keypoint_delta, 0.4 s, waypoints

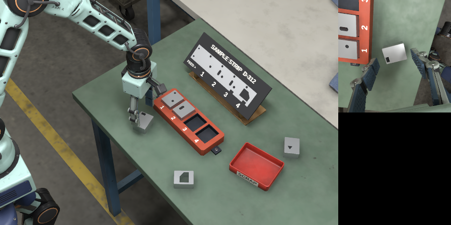R -87 1334 1017, 1 100 0, -47 0 -88, 74. Camera 1411, 0 80 60, 100 1 0

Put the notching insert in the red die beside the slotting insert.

R501537499498501502497500502
